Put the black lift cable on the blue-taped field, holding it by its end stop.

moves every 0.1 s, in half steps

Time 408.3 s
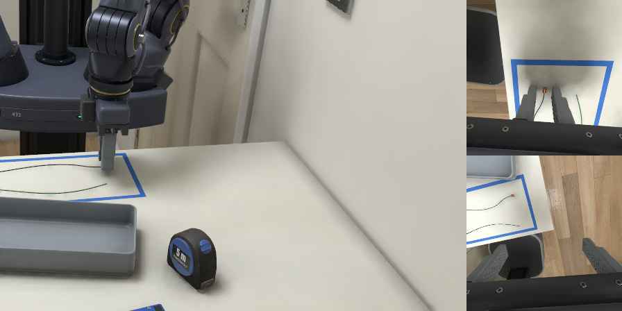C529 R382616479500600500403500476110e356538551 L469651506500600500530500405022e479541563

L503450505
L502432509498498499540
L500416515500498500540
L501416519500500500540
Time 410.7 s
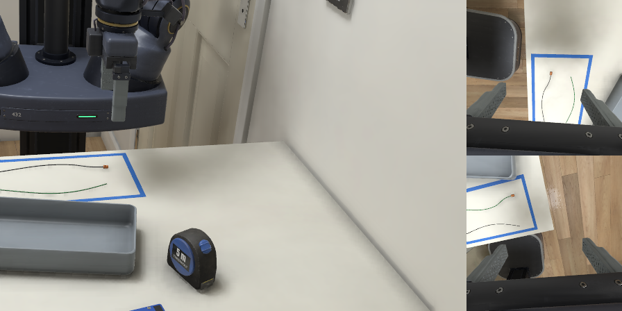C529 R382616479500600500403500476110e356538551 L469626511500600499531500405110e484533580

hold
hold
hold
hold
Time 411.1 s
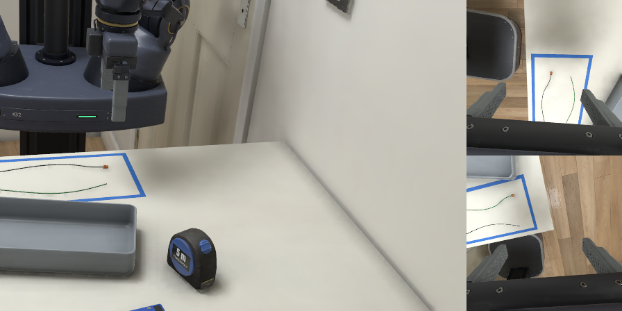C529 R382616479500600500403500476110e356538551 L469626511500600499531500405110e484533580

done
